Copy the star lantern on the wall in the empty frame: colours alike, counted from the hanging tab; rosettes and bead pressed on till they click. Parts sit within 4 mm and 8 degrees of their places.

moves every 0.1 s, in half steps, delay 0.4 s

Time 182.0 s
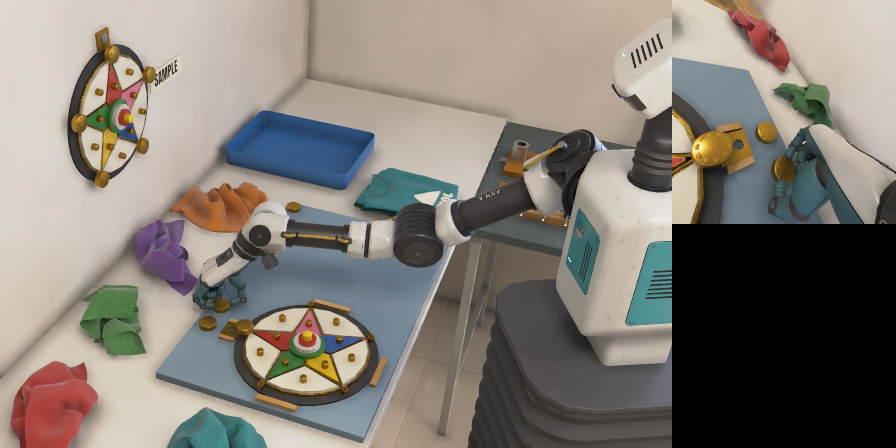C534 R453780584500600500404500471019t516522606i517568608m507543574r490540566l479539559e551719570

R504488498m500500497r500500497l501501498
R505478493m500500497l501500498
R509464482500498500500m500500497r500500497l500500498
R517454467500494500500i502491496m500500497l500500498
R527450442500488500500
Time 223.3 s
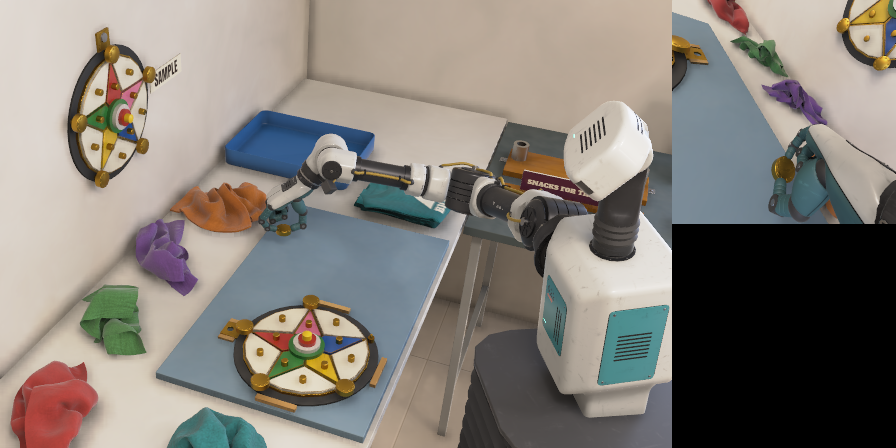C534 R483768638500600500402500479018t517524607i517568607m507545563r490543556l478542551e584726625

R522492428498456501500
R525494429500456500500
R527492430500456500500
R527494430500456500500
R531494433500458500500
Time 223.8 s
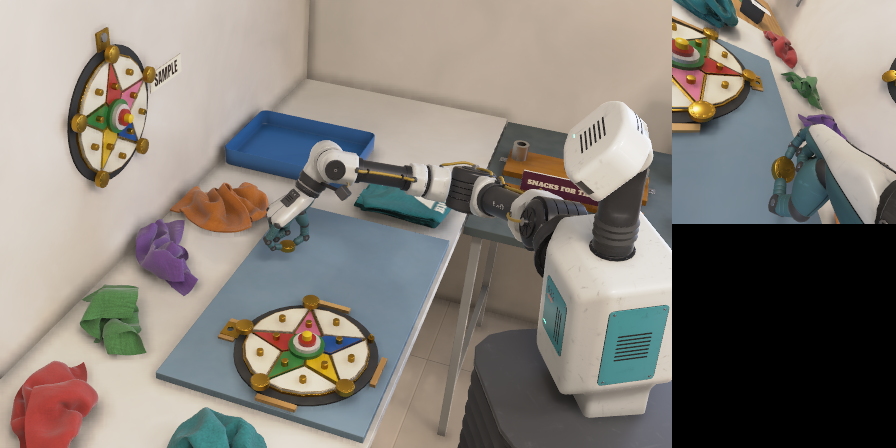C534 R486766620500600500416500446018t517524607i517568607m507545563r490543556l478542551e584725625

R535496433499458498500
R538496434499456498500
R538496434498456501500
R541498435498456501500
R544500437499458498500
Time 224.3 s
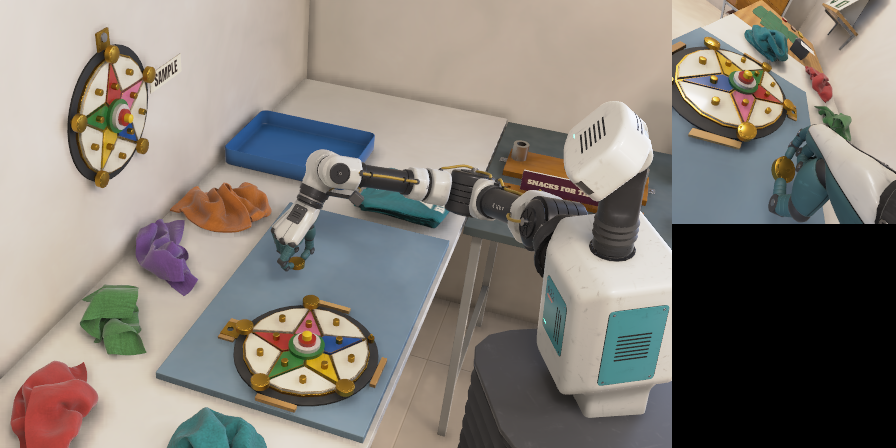C534 R492766604500600501441500419018t517524607i517568607m507545563r490543556l478542551e584727624

R547500438499456498500
R549498437500456500500
R552500438500456500500
R555500441500458500500
R558502442499456498500
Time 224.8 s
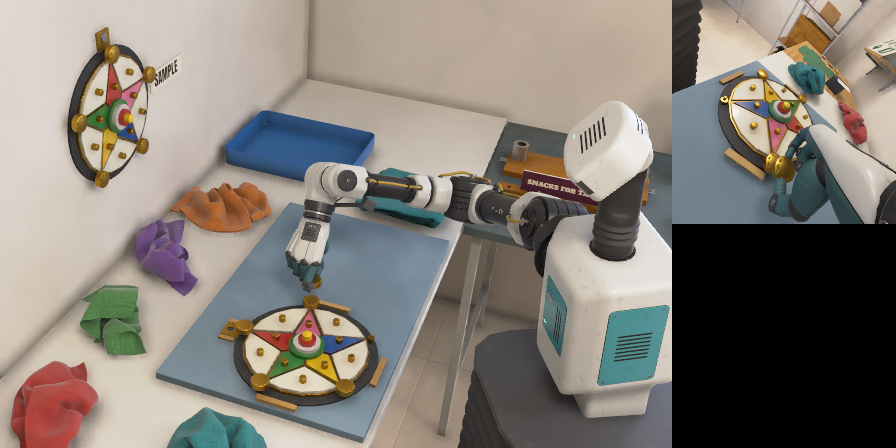C534 R502766589500600500474500403018t517524607i517568607m507545563r490543556l478542551e583730623

R560504441499456498500
R561506443500456500500
R563508443500458500500
R562510449500460500500
R556512456499466498500
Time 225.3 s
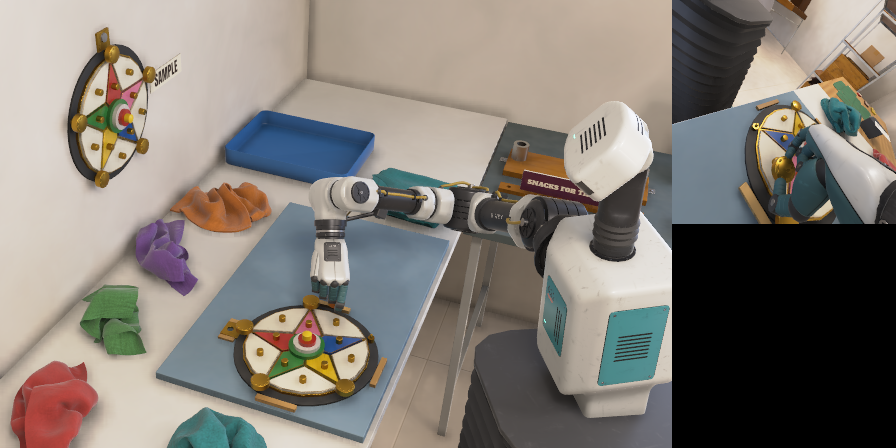C534 R515767574500600500511500401018t517524607i517568607m507545563r490543556l478542551e583735620

R544512467499472498500
R530514476499482498500
R518512487500490500500
R508506494
hold
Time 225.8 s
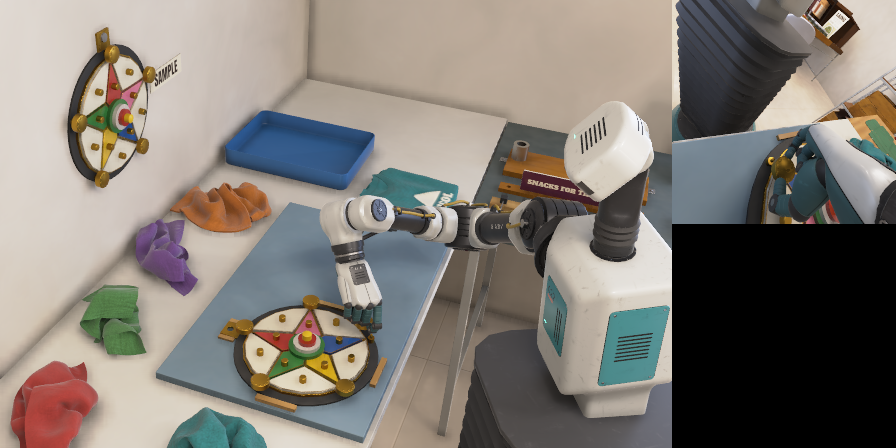C534 R529770563500600500542500409018t517524607i517568607m507545563r490543556l478542551e584743615

R501496497
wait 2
Rt500509496i501491498
R500498500
R498498501
hold
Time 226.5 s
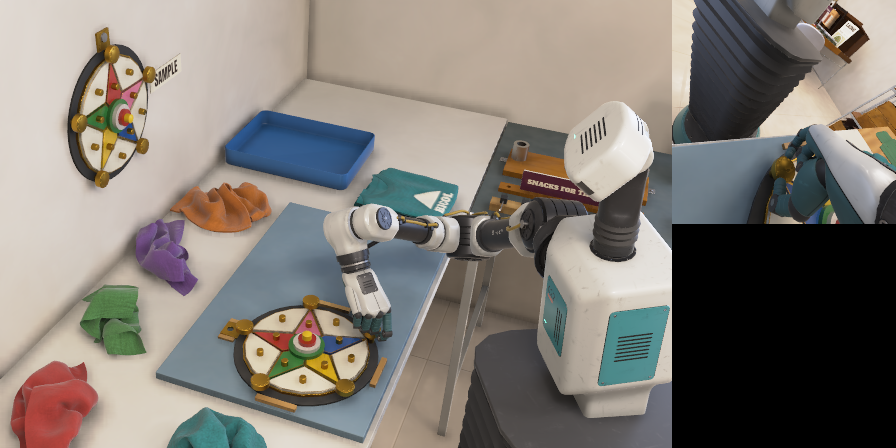C534 R532773560500600500548500412018t517524607i517568607m507545563r490543556l478542551e585748612

hold
hold
R504500498
R504504500
R504506500
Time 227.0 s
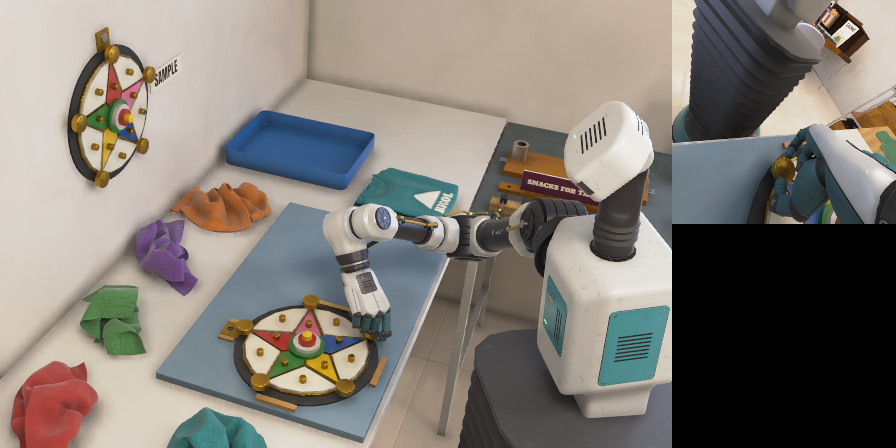C534 R531773561500600500548500412017t517524607i517568609m507545563r490543556l478542551e585748612

R502504499
R502502499
R502502499
R502502499
R501502497
hold
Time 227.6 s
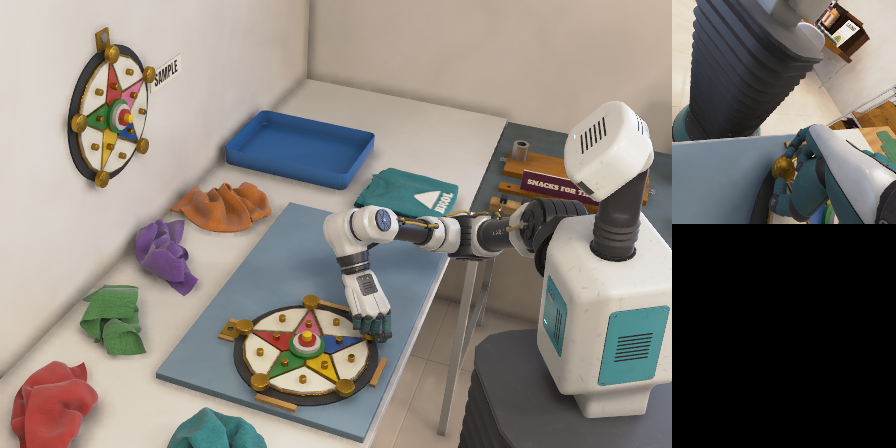C534 R532774561500600500548500412017t517524607i517568609m507545563r490543556l478542551e586748612

hold
hold
R502502499t501512495i503486493l500500501
R502508499500498500500t501515494i503483492
R502512499t502517493i504482491
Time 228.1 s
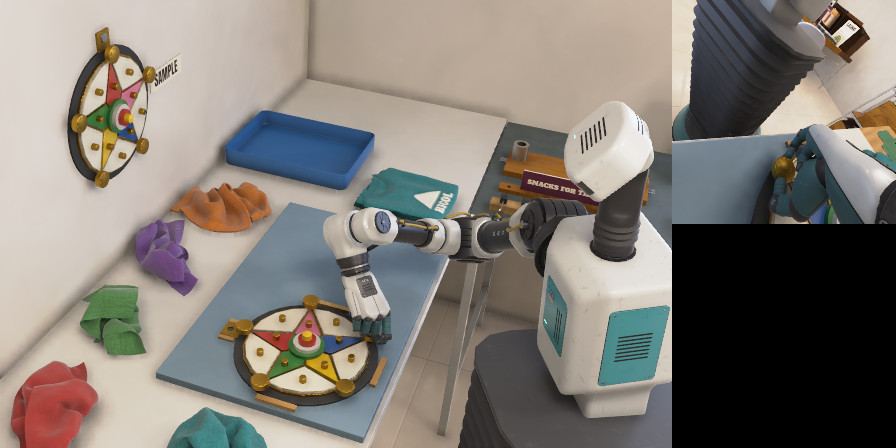C534 R532775561500600500548500412017t517524607i517568609m507545563r490543556l478542551e586749612

R501514497i503482492l501500500
R501518497
R502522499
R502520499
hold
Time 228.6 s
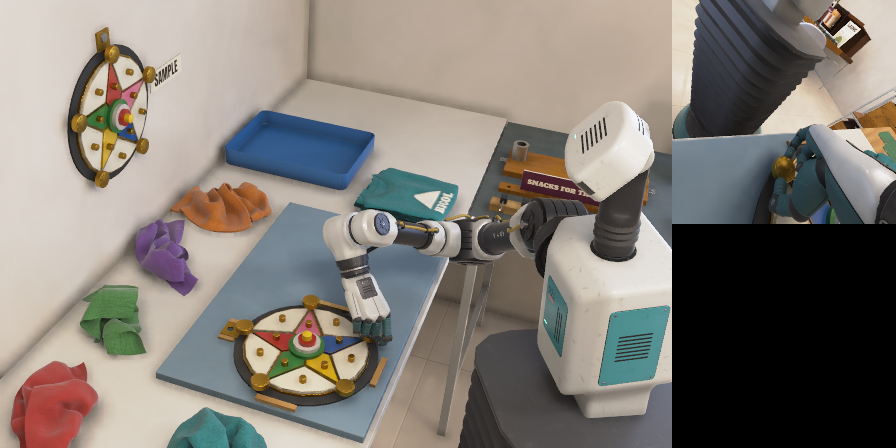C534 R532776561500600500549500413017t517524606i519568608m507545563r490543556l478542551e586750611

hold
hold
hold
R501506497
R501498497
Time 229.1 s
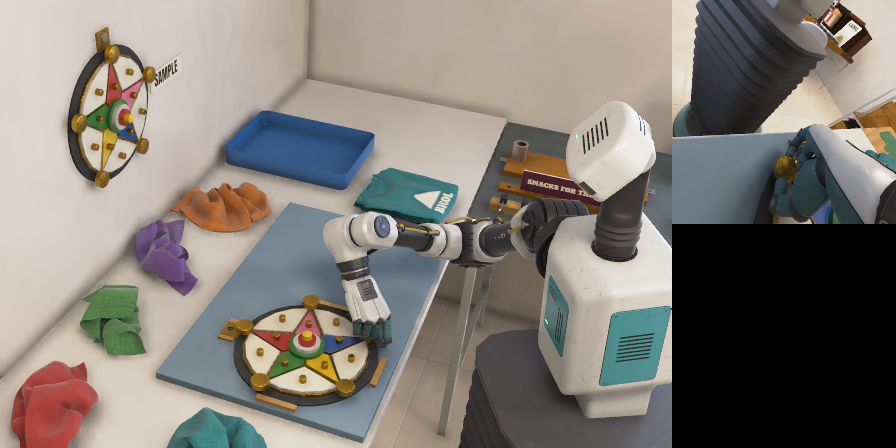C534 R532777561499600500549500413018t516524605i517569607m507545563r490543556l478542551e586751610

R501492497
R501488497
R501488497
hold
hold
R501492497
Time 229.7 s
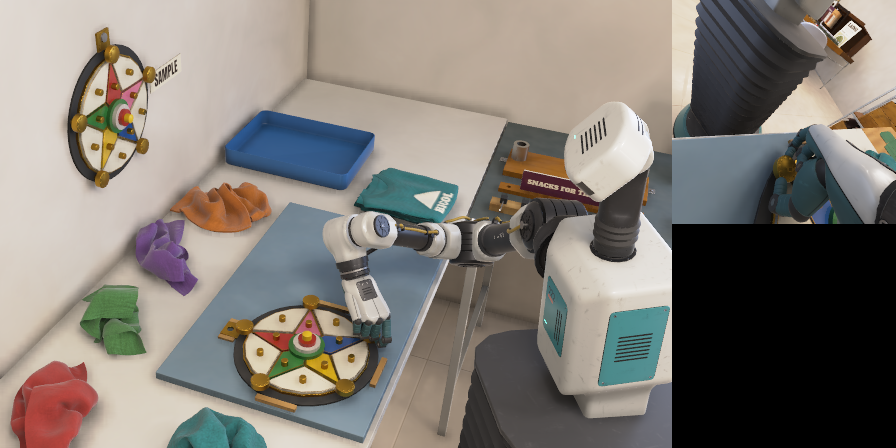C534 R532777561500600500549500413017t517524606i517568608m507545563r490543556l478542551e586750610

hold
R501492497
hold
hold
hold
R502498499t501509496i502491496
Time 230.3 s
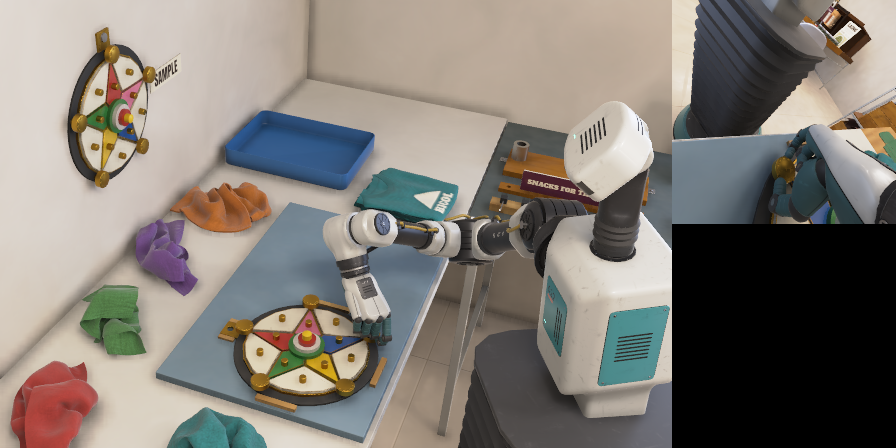C534 R532776561500600500549500413017t517524607i517568608m507545563r490543556l478542551e586750611

R502500499t500500499i500499500
Rt500498500i500502500
Rt499495501i499504500
R501496497t497490502i498511499m500499503r500499502l500499501
R501494497t498484510i498517508m500499507r500496503l500499503
R501488497t499491506i499512508m500499508r500499505l500499503
R502476499t499497503i500504505m500500506r500499504l501499506
R502458499t500500501i500499501m500500505r500501505
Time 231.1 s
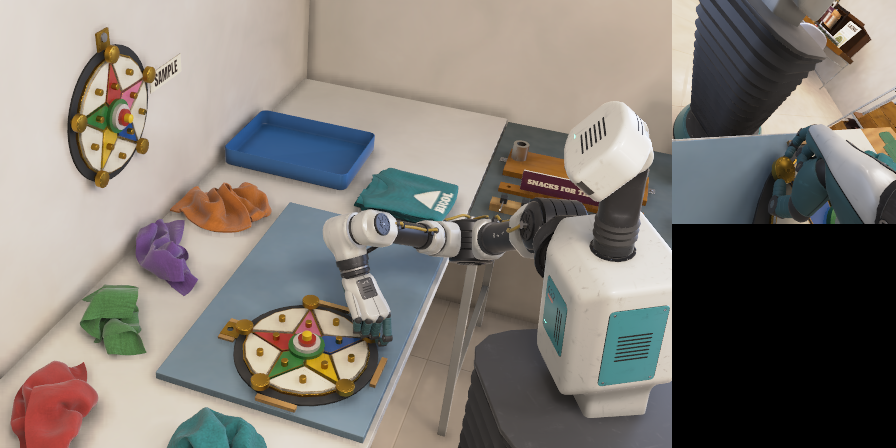C534 R532776561500600500549500413021t517521607i517570609m507545563r490543556l478542551e586750611

R502440499
R503420496t501500501r500500502l500500502
R505406493r500500502
R509404491l500499501
R512414489r500499502
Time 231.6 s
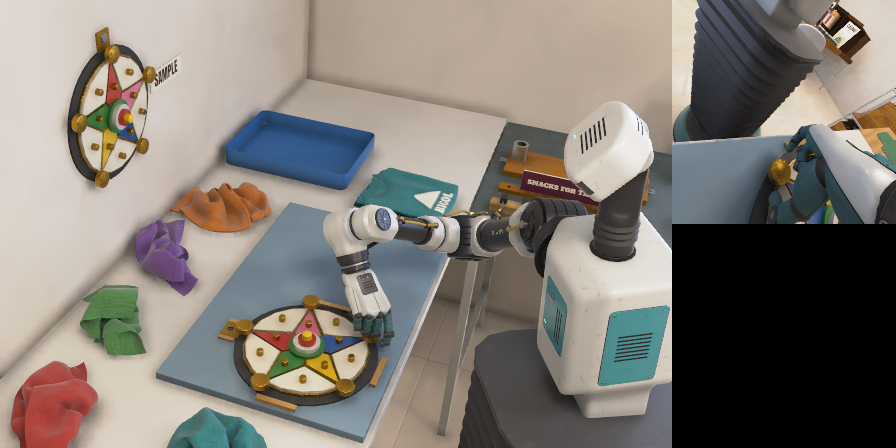C534 R532772561500600500549500413040t514509615i515585616m507543572r490541562l479540557e585747613

R514438488
R515460486
R510480488
hold
hold
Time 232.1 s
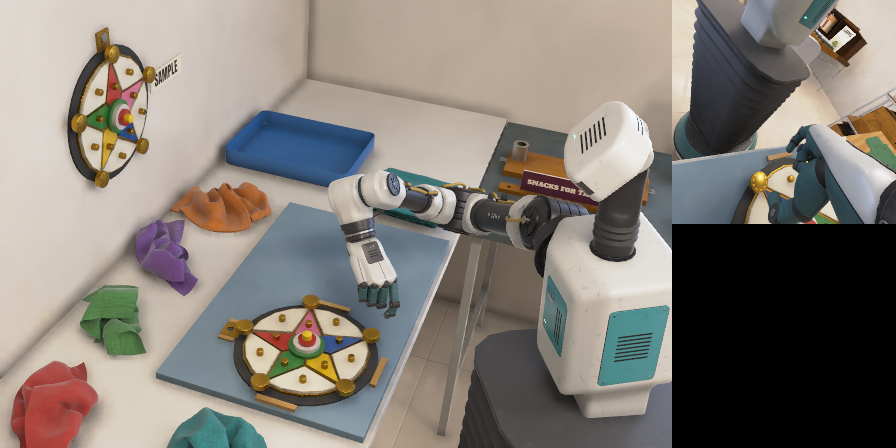C534 R533752560500600500549500413040t515509616i515585616m507543574r490541565l479539560e579734619

hold
hold
hold
hold
hold
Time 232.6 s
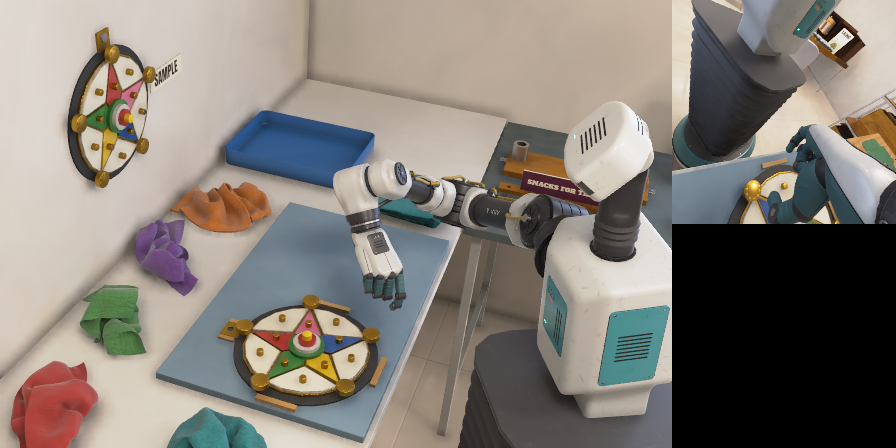C534 R535747558500600500548500413040t515509616i515585616m507543574r490540566l479539560e578731620

hold
hold
hold
hold
hold
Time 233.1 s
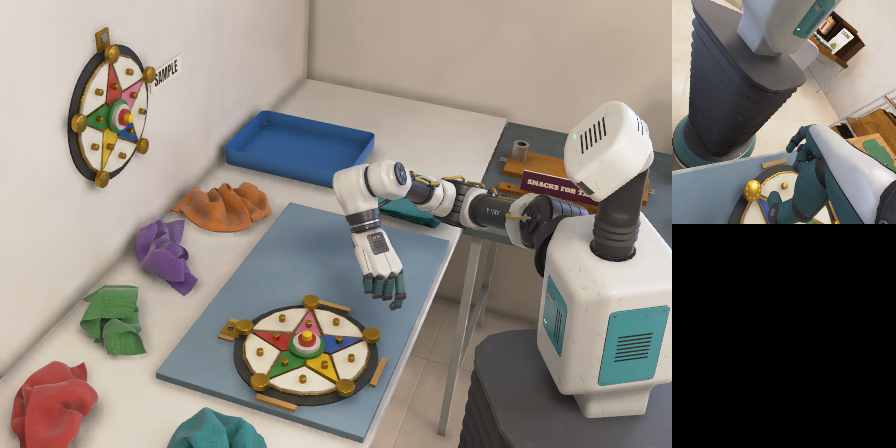C534 R535747558500600500548500413040t515509616i515585616m507543574r490540566l479539560e578731620

hold
hold
hold
hold
hold
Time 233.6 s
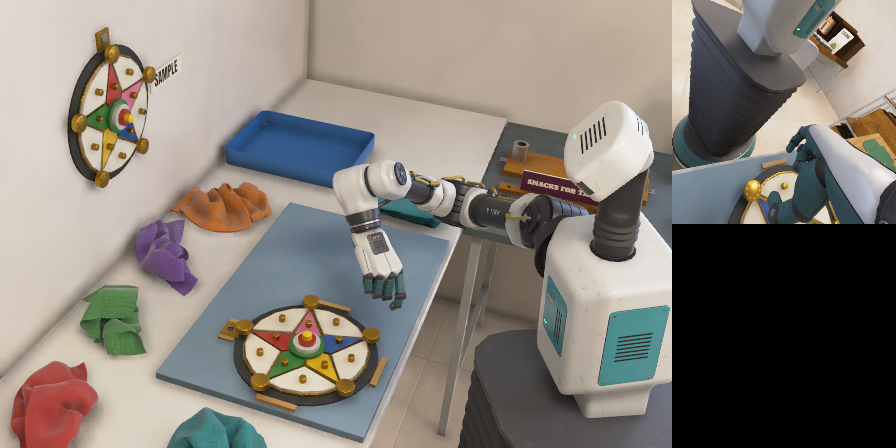C534 R535747558500600500548500413040t515509616i515585616m507543574r490540566l479539560e578731620

done
